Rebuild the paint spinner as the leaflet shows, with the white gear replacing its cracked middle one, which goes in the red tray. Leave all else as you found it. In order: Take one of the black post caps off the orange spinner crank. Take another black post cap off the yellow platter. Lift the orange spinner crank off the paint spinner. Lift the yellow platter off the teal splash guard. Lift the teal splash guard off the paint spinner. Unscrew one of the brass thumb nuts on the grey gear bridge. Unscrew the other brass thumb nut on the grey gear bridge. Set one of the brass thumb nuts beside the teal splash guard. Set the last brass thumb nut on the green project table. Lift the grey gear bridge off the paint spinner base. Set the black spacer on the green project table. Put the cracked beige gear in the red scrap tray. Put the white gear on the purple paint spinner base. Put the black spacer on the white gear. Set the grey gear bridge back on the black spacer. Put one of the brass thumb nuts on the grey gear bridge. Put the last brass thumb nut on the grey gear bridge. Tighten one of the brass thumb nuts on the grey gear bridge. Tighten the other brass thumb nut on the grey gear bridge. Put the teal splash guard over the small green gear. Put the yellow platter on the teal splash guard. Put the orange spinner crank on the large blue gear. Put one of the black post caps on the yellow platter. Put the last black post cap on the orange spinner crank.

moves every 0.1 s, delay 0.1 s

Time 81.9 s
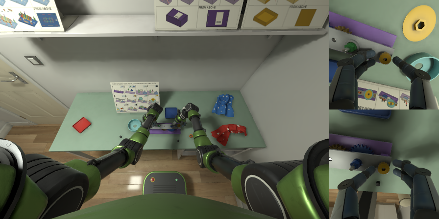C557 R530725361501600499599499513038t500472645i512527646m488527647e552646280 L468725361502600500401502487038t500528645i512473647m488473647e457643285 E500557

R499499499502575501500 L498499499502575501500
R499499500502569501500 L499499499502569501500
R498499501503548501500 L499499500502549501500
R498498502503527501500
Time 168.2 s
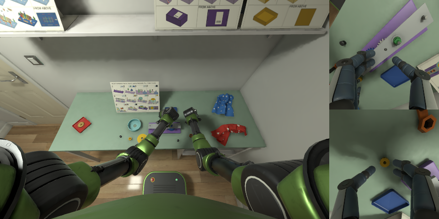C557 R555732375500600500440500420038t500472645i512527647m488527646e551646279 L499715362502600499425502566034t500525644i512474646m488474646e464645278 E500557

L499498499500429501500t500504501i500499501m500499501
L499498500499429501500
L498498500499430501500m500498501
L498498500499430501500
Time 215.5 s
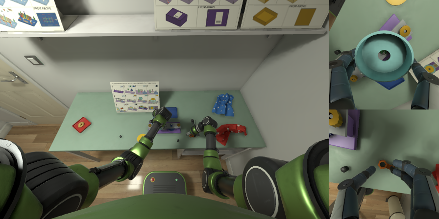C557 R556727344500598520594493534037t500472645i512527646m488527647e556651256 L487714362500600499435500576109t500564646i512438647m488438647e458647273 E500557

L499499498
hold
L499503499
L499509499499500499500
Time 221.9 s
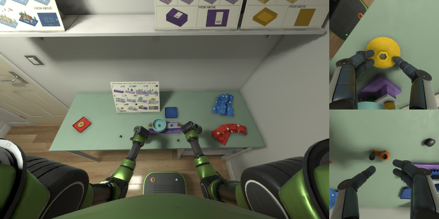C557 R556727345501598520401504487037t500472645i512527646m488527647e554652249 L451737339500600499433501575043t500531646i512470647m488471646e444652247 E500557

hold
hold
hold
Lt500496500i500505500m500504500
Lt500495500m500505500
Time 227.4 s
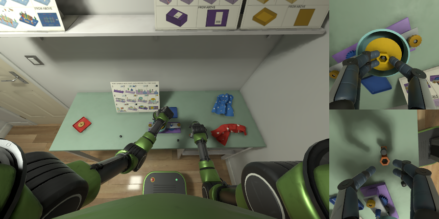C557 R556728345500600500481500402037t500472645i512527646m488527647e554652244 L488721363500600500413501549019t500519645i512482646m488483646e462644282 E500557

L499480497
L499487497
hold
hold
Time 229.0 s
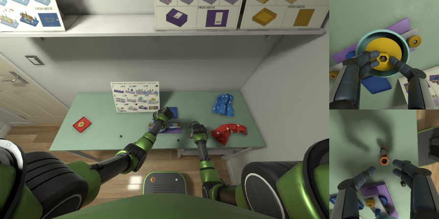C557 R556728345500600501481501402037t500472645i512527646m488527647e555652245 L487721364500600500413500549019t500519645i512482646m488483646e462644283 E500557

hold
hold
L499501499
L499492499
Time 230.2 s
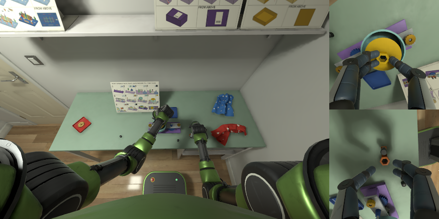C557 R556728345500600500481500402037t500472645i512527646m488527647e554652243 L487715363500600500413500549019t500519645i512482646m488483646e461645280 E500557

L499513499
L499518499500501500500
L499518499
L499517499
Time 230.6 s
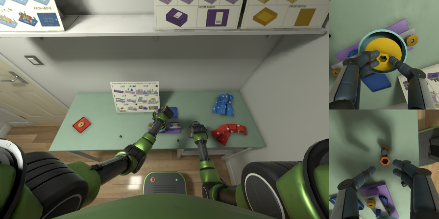C557 R556728345500600500481500402037t500472645i512527646m488527647e554652243 L487719363500600500413500549019t500519645i512482646m488483646e462644280 E500557

L500514499
L500510499
hold
hold
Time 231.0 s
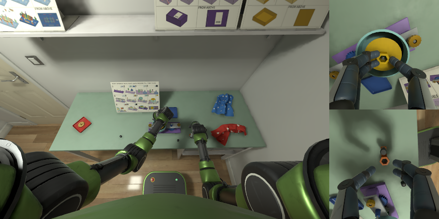C557 R556728345500600501481501402037t500472645i512527646m488527647e554652244 L487721364500600500413500550019t500519645i512482646m488483646e462644282 E500557

hold
hold
L499501499
L499492499
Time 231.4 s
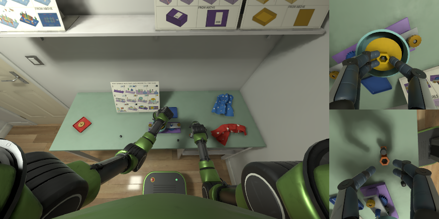C557 R556728345500600501481500402037t500472645i512527646m488527647e555652244 L487721364500600500413500550019t500519645i512483645m488483646e462644282 E500557

L500484499501500501500
L500477499
L500479498
L500487497
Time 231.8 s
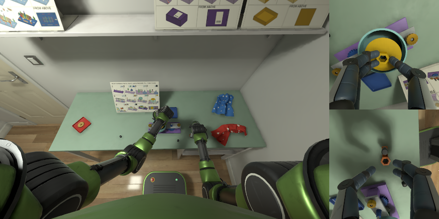C557 R556728344500600500481500402037t500472645i512527646m488527647e554652243 L487717363500600501413499550019t500519645i512482646m488483646e462644279 E500557

hold
hold
hold
L499506500
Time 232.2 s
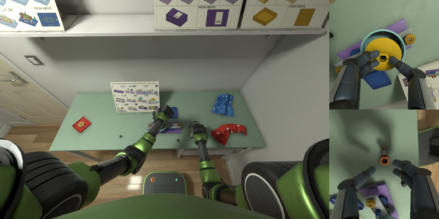C557 R556728345500600500481500402037t500472645i512527646m488527647e554652243 L487715363499600501413499550019t500519645i512482646m488483646e461645279 E500557

L498513499499500499500
L498518499
L499519498t500490497i500511497m500508498
L499517499
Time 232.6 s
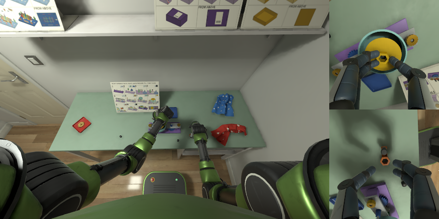C557 R556728345500600500481500402037t500472645i512527646m488527647e554652243 L487719363500600500413500550019t500519645i512482646m488483646e462644280 E500557

L500514499
L500510499
Li500509498m500507498
hold
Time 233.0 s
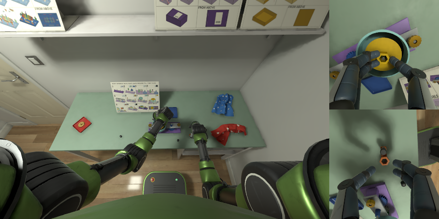C557 R556728345500600501481501402037t500472645i512527646m488527647e554652244 L487721364501600500413500550019t500520645i512483646m488484646e462644282 E500557

hold
hold
L499503499
L499498499500501500500
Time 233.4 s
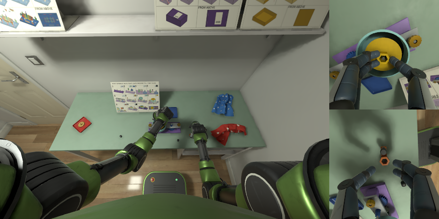C557 R556728345500600501481500402037t500472645i512527646m488527647e554652245 L487721364501600500413501550019t500519645i512483646m488484646e462644282 E500557

L499496499500506501500
L500496499500513501500
L500496499501518501500
R499499498 L500497498501520501500
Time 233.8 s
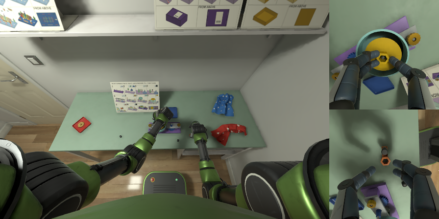C557 R556728345500600500481500402037t500472645i512527646m488527647e554652243 L487720363500600499417500557019t500519645i512482647m488483646e461644279 E500557

L500498498501521501500
L501498499501520502500i500510496
L500499500501515501500
hold
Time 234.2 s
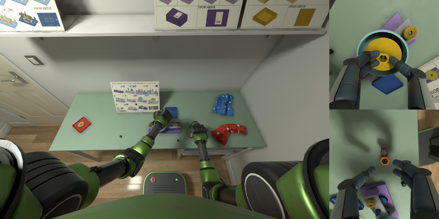C557 R556728345500600500481500402037t500472645i512527646m488527647e555652243 L488720363498600500432499573019t500519645i512482647m488483646e460646276 E500557

hold
hold
L500499499500500500500
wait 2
L499500499499500499500
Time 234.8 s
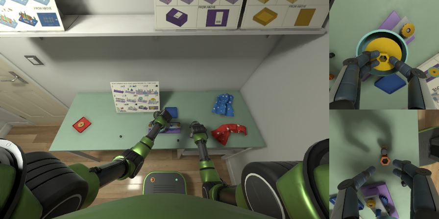C557 R556728345500600500481500402037t500472645i512527646m488527647e554652243 L488720363498600501436498577019t500519645i512482647m488483646e459647275 E500557

L499500499499500498500
L498503499
L499506499500500498500
L499509499
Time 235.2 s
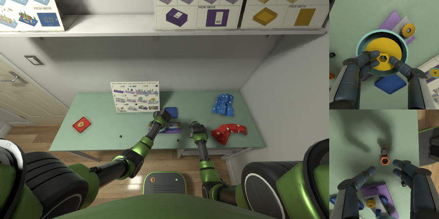C557 R556728345500600500481500402037t500472645i512527646m488527647e554652243 L487720363499600500436500577019t500519645i512482647m488483646e459647275 E500557

L500509499
hold
L500503499
hold
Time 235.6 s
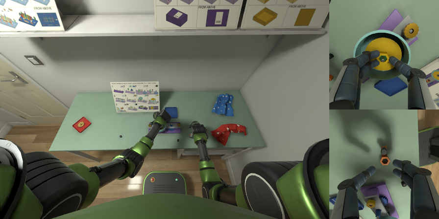C557 R556728345500600500481500402037t500472645i512527646m488527647e554652243 L487723363500600500436500577019t500519645i512482646m488483646e459646276 E500557

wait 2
R500509499t500497501i500503501m500503500
R500518499
R499525500i500502500
R499526500
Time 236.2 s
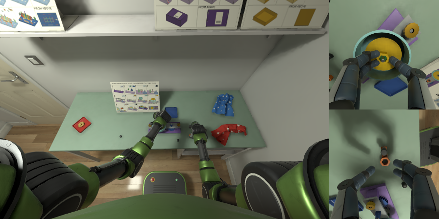C557 R556731345500600500481500402041t500471646i512529647m488529647e554652244 L488723363500600500436500577019t500519645i512482646m488483646e459646276 E500557

R499522500
R499517499
R499510499
hold
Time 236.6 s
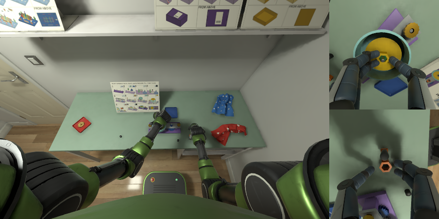C557 R556738345500600500481500402043t500470646i512529646m488530647e554652246 L488723363500600500436500577019t500519645i512482646m488483646e459646275 E500557

R500501499
hold
R500499499500501500500
hold
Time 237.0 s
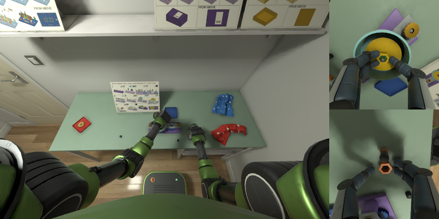C557 R556739345500600500481500402043t500470646i512529646m488530647e554652247 L488723363500600500436500577019t500519645i512482646m488483646e459646276 E500557

hold
hold
Rt500505500i500496500m500495500 Lt500493498i500508498m500506498
Rt500506500i500495500 Lt500498499i500503499m500502499
Rt500506500m500495500 Lt500501500i500499500m500499500
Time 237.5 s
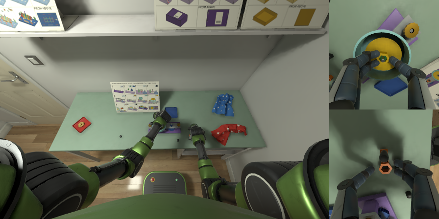C557 R556739345500600500480500402042t500470646i512529646m488529647e554652247 L488723363500600500436500577019t500519645i512482646m488483646e459646276 E500557

Rt500506500i500495500m500495500 Lt500502500i500498500m500498500
Rt500506500i500495500m500495500 Lt500503500i500496500m500496500
Rt500506500m500495500 Lt500504500i500495500m500495500
Rt500506500i500495500m500495500 Lt500511500i500489500m500490500
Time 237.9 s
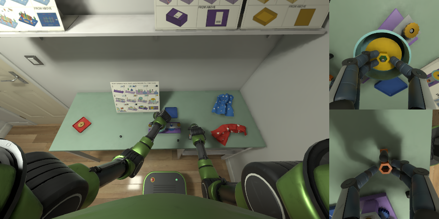C557 R556739345500600500480500402028t500478646i512523646m488523647e554652247 L488723363500600500436500577024t500521645i512480647m488481646e459646276 E500557

Rt500506500i500495500m500495500 Li500489500m500491500
Rt500501499i500500501m500495500 Lt500510500i500490500
Rt500505498i500498499m500497499 Lt500504500
Rt500509496i500494498m500494498 Lt500500501i500499500
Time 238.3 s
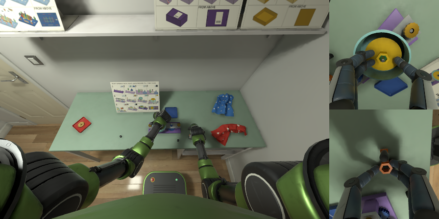C557 R556739345500600500480500402021t500481647i512521647m488520647e554652247 L488723363500600500436500577044t500532645i512470647m488472646e459646276 E500557

Rt500511496i500493497m500494497 Lt500498500i500502500m500501500
Rt500508497i500494498 Lt500493499i500506499m500505499
Lt500490497i500509498m500508498
L499499499t500489497i500509498m500508498
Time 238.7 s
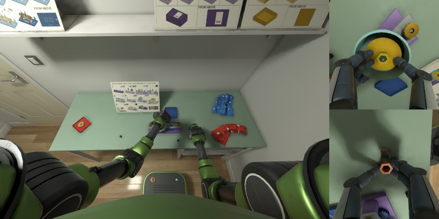C557 R556739345500600500480500402020t500483645i512520647m488519647e554652247 L488723363500600500436500577043t500531645i512469646m488472646e459646276 E500557

R500493499 L499493499t500503501i500498501m500496501
R498486500 L499486499
R490473503500498500500 L498480499
R480462507500497500500 L493478497
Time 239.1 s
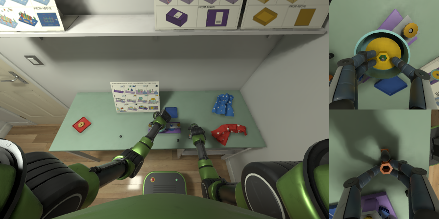C557 R556738345500600500480500402020t500483645i512520647m488519646e554652246 L487722363500600500436500577037t500527645i512473646m488474646e458647275 E500557

R468455513500495500500 L478480494
R458454517500493500500 L460485490
R449458521500492500500 L445491487
R444464523500491500500t500508497i500493498m500493498 L437497484
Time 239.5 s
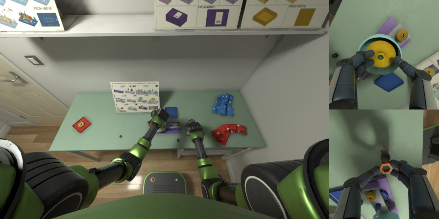C557 R548726349500600500485500401020t500483645i512520647m488519646e554652247 L482716362500600500436500577042t500530646i512471647m488471647e455648271 E500557

R440472525500491501500t500509497 L435503483
R437480525500490501500 L434508483
R437490525500490501500 L435512483
R441497524500491500500i500492497 L436515483500499501500
